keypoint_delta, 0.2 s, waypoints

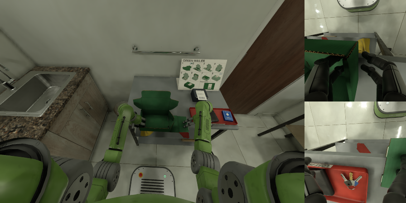R 360 758 350, 18 98 0, -98 18 4, 126, tips 18 -100 128, 18 102 129, -18 102 129, -18 -103 128. L -94 744 350, 25 96 12, -97 24 10, 31, tips 18 22 145, 18 -24 146, -18 -24 146, -18 22 145. Base. Camera 1573, 0 79 61, 100 0 0

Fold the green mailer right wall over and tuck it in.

R497505500506495497508504498t500498499i500501499m500500499r500500501 L500500500493502501507499500t500505501i500497501m500497501r500504501 B500500500
